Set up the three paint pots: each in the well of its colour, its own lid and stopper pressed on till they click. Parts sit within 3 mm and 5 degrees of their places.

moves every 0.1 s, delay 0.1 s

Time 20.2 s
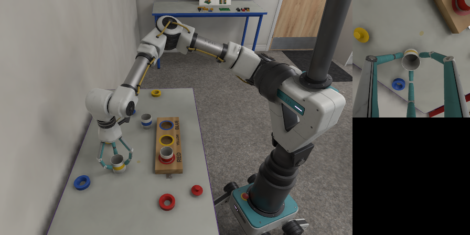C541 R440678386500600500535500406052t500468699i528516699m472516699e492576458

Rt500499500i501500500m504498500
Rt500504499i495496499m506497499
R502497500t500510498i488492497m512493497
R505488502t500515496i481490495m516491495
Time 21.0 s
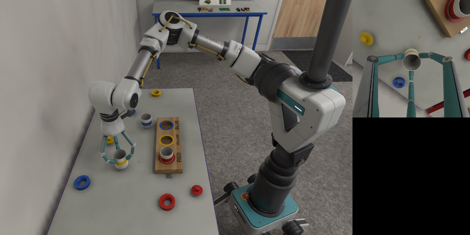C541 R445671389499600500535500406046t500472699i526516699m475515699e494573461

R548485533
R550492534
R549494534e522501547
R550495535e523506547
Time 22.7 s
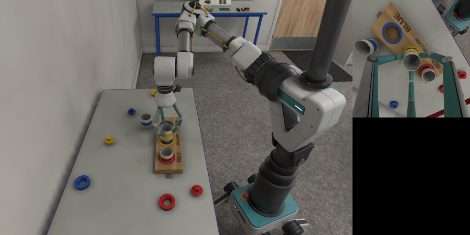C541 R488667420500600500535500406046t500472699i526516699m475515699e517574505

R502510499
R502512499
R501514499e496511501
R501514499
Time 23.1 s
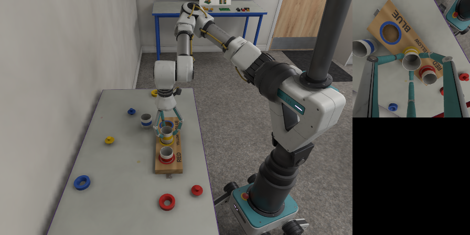C541 R488671420500600500535500406046t500472699i526516699m475515699e516575504

R501512500
hold
R501502500
hold
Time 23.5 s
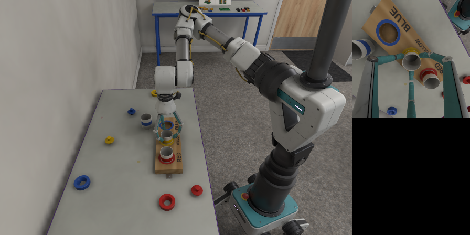C541 R488675420500600500535500406046t500472699i526516699m475515699e515578504

hold
Rt500506499i491494498m508495498
Rt500499500i500500501m500500501
Ri501500500m499500500
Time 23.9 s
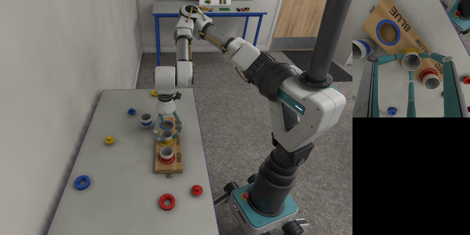C541 R488676420500600500535500406047t500471699i526516699m474515699e515578504

Rt500499500i501501500m499501500
Rt500499500i502501500m499501500
Rt500498500i502501500m498501500
Rt500491500i507504500m493504500
R501498499t500491501i507503500m492504500
hold
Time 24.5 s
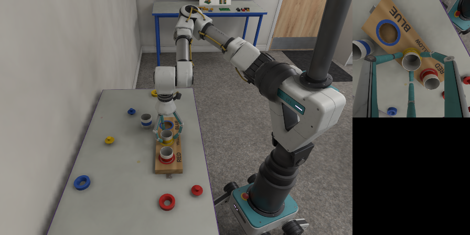C541 R488676420500600500535500406061t500463699i532519700m468519699e515578504

Rt500497500
Rt500499500
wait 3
R501498499
R501497500
R501491500
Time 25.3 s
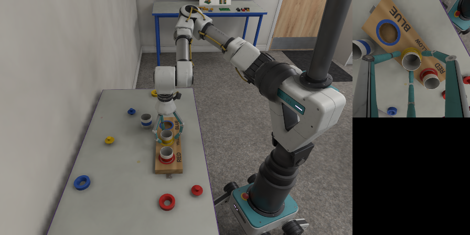C541 R488675420500600500535500406069t500459700i535520700m465520699e515578504

R502481500
R498471504t500502500i498499500m502499500
R491464512t500506499i492496499m507496499
R481468523t500502500i498499500m502499500
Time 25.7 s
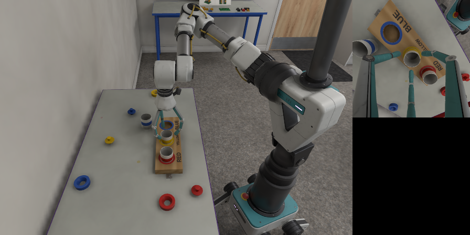C541 R487669421500600500535500406067t500460700i534520700m466520699e516576505

R472481534t500504500i496497500m504498500
R467495541t500499500i502501500m498501500e514522521
R465502545t500499500i502501500m499501500e512525519
R465504544e510521515
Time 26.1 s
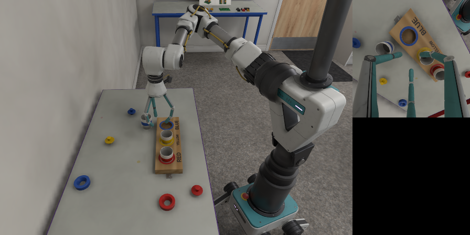C541 R477663433500600499535499406060t500463699i531518699m468518699e522579512

R466504543e509517512
R471506537e506513508
R478509528e504511506
R487508517e501509503
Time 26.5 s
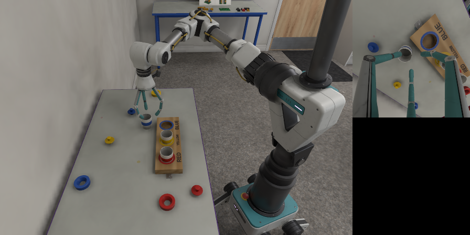C541 R465665448500600499535499406062t500462699i533519699m468519699e526585517

hold
hold
hold
R501498499
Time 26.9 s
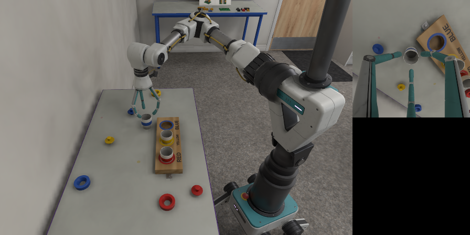C541 R462667451500600500535500406062t500462699i533519699m468519699e526588518

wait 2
R501507499
R500516498
R501524498
R501523499t500503500i498499500m502499500
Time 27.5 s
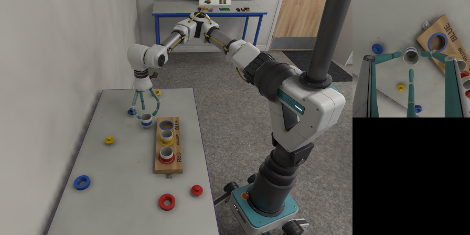C541 R462670451500600500535500406062t500462699i533519699m468519699e526588517

R501517500500500500500t500505500i496498500m504498500
R501510500t500505500i496498500
Rt500505500i496498500m503498500
Rt500505500i496498500m503497500
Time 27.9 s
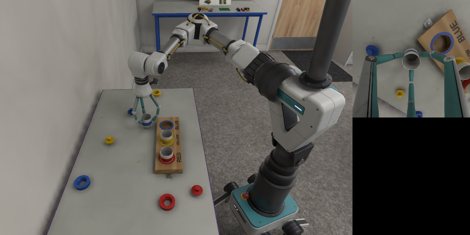C541 R462677451500600500535500406055t500467699i529517699m471517699e525589517

Rt500505500i496498500m503497500
Rt500501500i500499500m499500500
Rt500505499i494496499m506497499
R501497499t500510497i487492496m513493496
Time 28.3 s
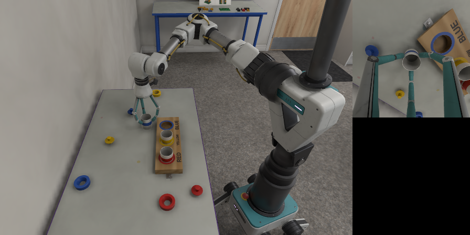C541 R462677451500600500535500406050t500470700i527516700m472516699e525589517

R502489499t500514496i482489494m519490495
R503478499
R509466498
R517460496i482490495
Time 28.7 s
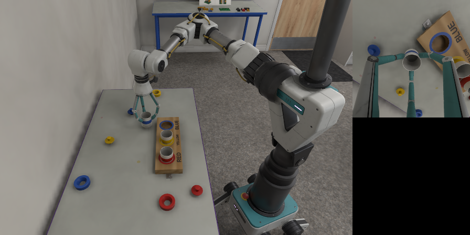C541 R462674451500600500535500406046t500472699i526515699m474516699e525588517

R531467492m517490495
R542480489
R549494488
R548502488
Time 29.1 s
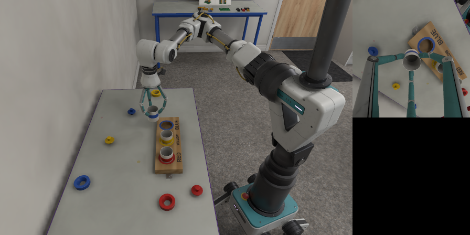C541 R471663449499600500535500406046t500472699i526515699m474515699e530588520

R539507491
R528509493
R515507496
hold
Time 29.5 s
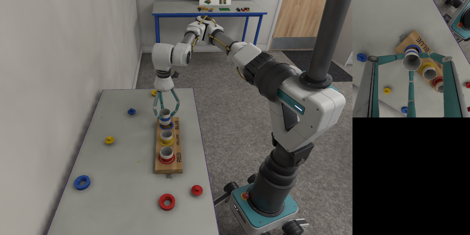C541 R486666445500600500535500406046t500472699i526515699m474515699e534593523

R502500499
hold
hold
R501502499
R501506499
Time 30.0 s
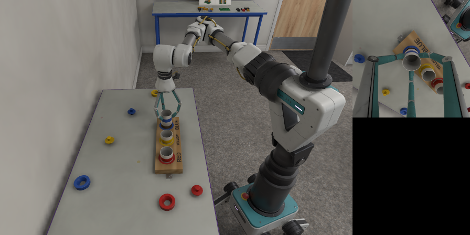C541 R487666445500600500535500406046t500472699i526515699m474515699e534594524

R501509499
R501510500
R501512499
R501515499
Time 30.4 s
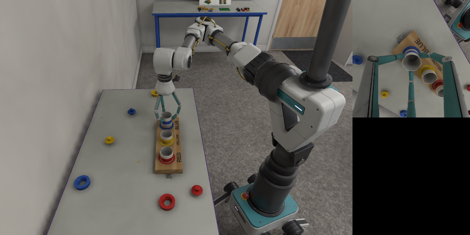C541 R487670445500600500535500406046t500472699i526515699m474515699e534594524

R501515499
R501512500t500512497i482491495
hold
hold
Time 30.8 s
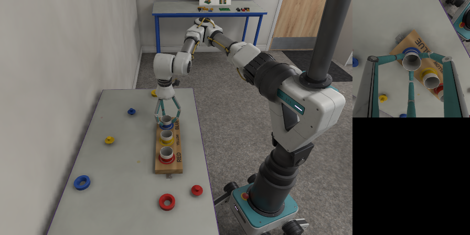C541 R487675445500600500535500406046t500472699i526515699m474515699e533595524

R502499499
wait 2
Rt500506499i491495498m509496498
Rt500500499i500500501m500500501
Rt500499500i501500500m499500500
Rt500499500i501501500m499501500
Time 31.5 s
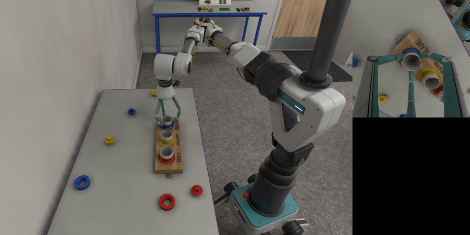C541 R487676445500600500535500406049t500471698i527516700m472516699e533596524

Rt500498500i501501499m499501499
Rt500498500i502501500m498501500
Rt500491500i507504500m493504500
Rt500490500i508504500
Rt500492501
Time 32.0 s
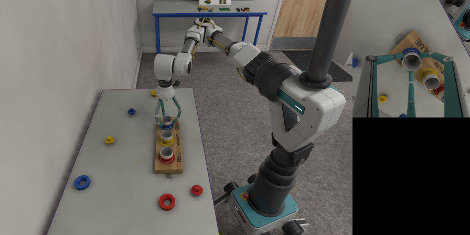C541 R487676445500600500535500406053t500468699i529517699m470517699e533596524

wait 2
R501498499
R501497500
R501496500
R501490500
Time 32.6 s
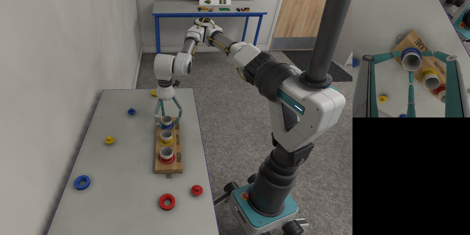C541 R487675445500600500535500406070t500458700i536521699m465520699e533596524

R501479499e501502502
R499470507t500501500
R496467522
R492475538
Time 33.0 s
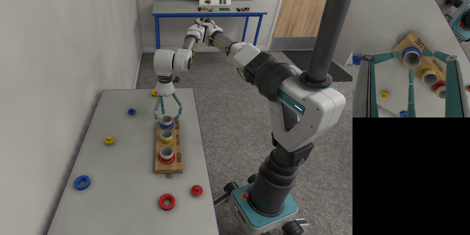C541 R487670445500600500535500406070t500459700i536521699m465520699e534596524

R489490550
R488503556
R488510559
R488510560
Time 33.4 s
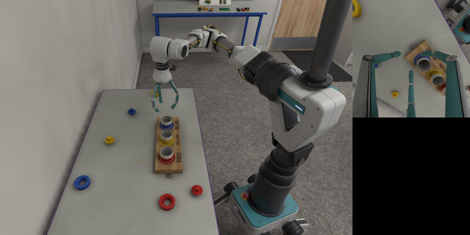C541 R483665462500600499535499406069t500459700i536521699m465520699e543608529

R487510560
R487510560e520525503
R487510559e519519503
R488510559
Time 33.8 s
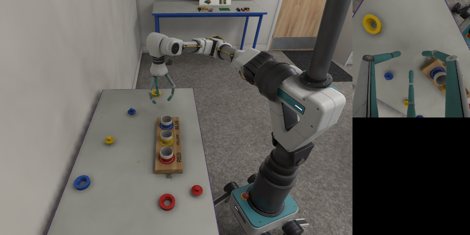C541 R478669483500600499535499406069t500459700i536521699m465520699e552622532

R488510559
R487510559
R487510558
R489511551
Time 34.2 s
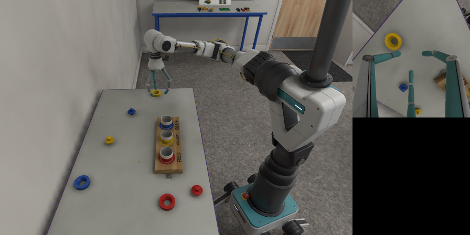C541 R473673505501600499535499406069t500459700i536521699m465520699e557627532

R492513538
R496511523
R499506511
hold
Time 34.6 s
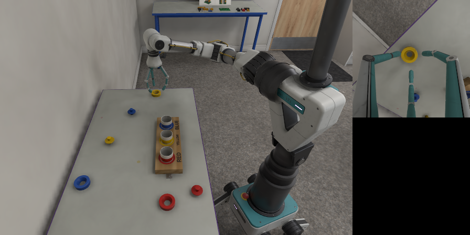C541 R469677519500600499535499406069t500459700i536521699m465520699e558628532

hold
hold
hold
hold
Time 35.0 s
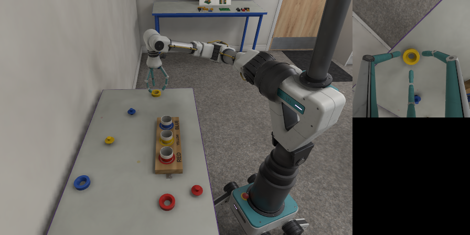C541 R469679521500600500535500406069t500459700i536521699m465520699e558629532

R501498498
hold
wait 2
R501505499
R501512499e502498501
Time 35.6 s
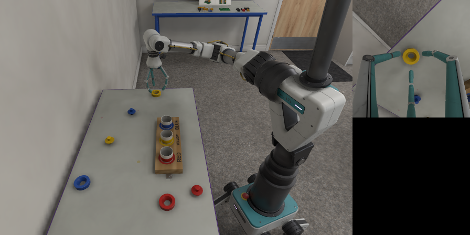C541 R469679521500600500535500406069t500459700i536521699m465520699e558628532

R502518499
R502518499t500503500i498499501m502499501
R501513499t500505500i496497501m504498501
R501508499t500505500i496497500
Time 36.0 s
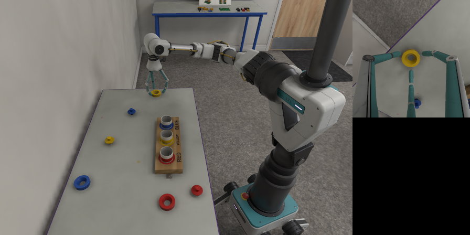C541 R469684521500600500535500406068t500460700i536521699m465520699e559629532

Rt500505500i495497500m505497500
Rt500505500i495497500m505497500
Rt500506500i495497500m505497500
Rt500508498i490494497m510494497
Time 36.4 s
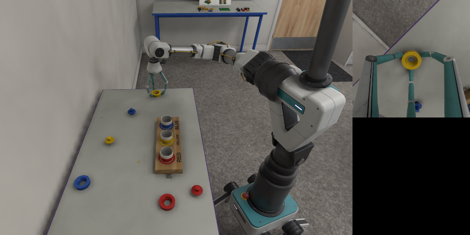C541 R469687521500600500535500406056t500467700i530517700m470517700e560629532

Rt500525492i468481488m532481488
R501496499t500541484i449470475m551471475
R502487497t500546481i443467470m556468470
R503475492t500544482m555467470
R505466478t500543483i444464469
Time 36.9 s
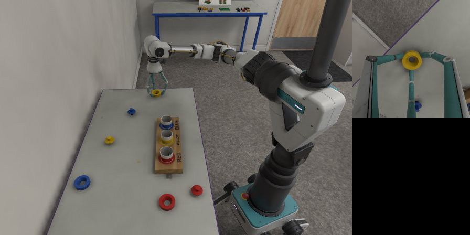C541 R469686521500600500535500406051t500471698i528518699m473517699e560629532

R507463464t500542484m556466470
R510468451
R512476444
R512483440
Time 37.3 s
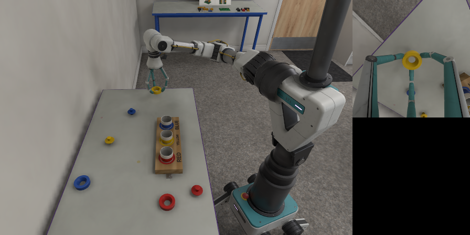C541 R471674510500600500535500406051t500471698i528518699m473517699e557627532

R513488439e488483500
R513490438e485479499
R513490438e482475498
R513490438e479472496
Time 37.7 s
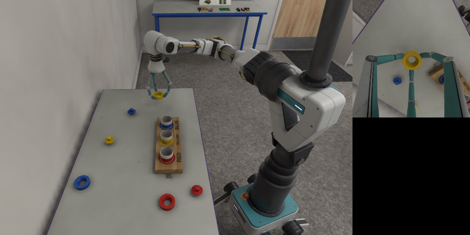C541 R475669488500600501535501406051t500471698i528518699m473517699e552621532

R513491438
R512490439
R512490439
R512490439i445463470m556468470
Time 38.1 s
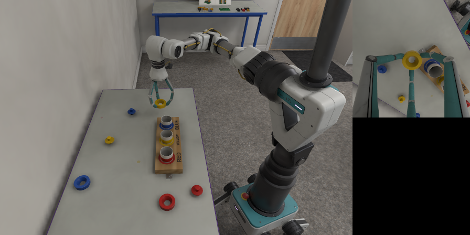C541 R479666466500600501535501406051t500471698i528518699m473517699e543609529

R513490438e469454480
R513490438
R513491438
R512494439
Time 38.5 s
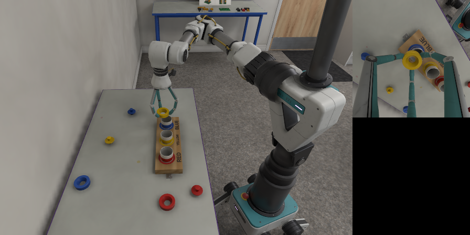C541 R483663444500600501535501406051t500471698i529518699m473518699e531590522

R512498442
R510505454
R507509468
R505509484
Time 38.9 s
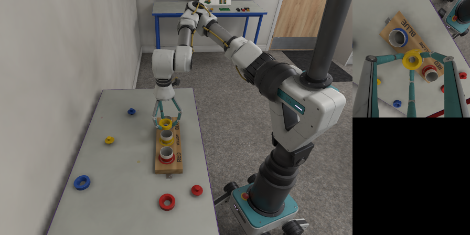C541 R487663424500600501535501406051t500471698i529518699m473518699e520574507

hold
hold
hold
R501498499t500542485i444465470m555466470
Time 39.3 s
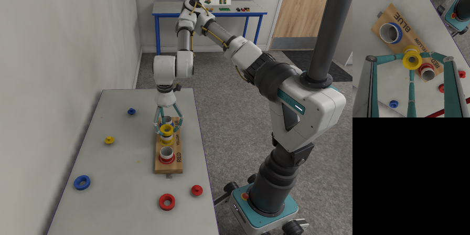C541 R488665420500600501535500406051t500471698i529518699m473518699e517573504

hold
R500500499
R500505501
R500509502e499509504
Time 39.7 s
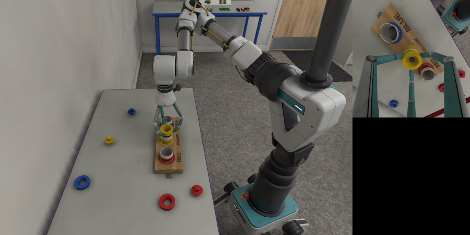C541 R488665420500600500535500406051t500471698i529518699m473517699e517573504

R501511501e498511504
R501511500
R501511499
R501512499
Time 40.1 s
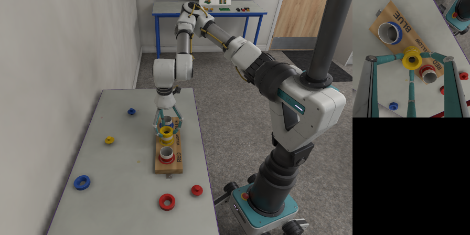C541 R488669420500600500535500406051t500471698i528518699m473517699e517575505

R501512499
R501511499
R501509500
R501510500
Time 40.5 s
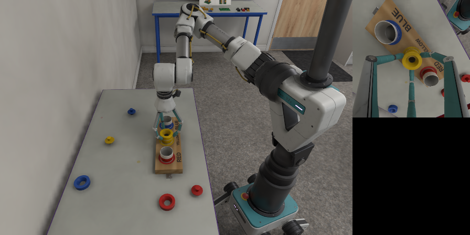C541 R487673420500600500535500406050t500470698i529518699m474517699e516576504

Rt500544483i443467471
R502509500
hold
hold
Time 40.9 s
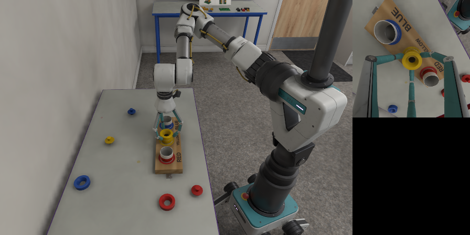C541 R487673420500600500535500406050t500470698i529517699m474517698e515576504

R501505500t500523493i469482490m529482490
R501501499t500501500i500500501m500500501
R501500499t500499500i501500500
R501499499t500499500i501501500m499501500
Rt500499500m499501500
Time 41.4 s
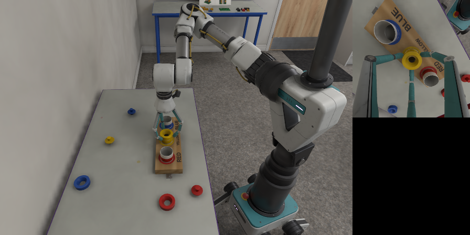C541 R487673420500600500535500406055t500468698i531518700m472518699e515576504

R502495500t500498500i501501500m498501500
R501486500t500491501i506504500m492504500
R497476500t500499502i499499500m501497500
R481474500t500508501i492494500m508493500
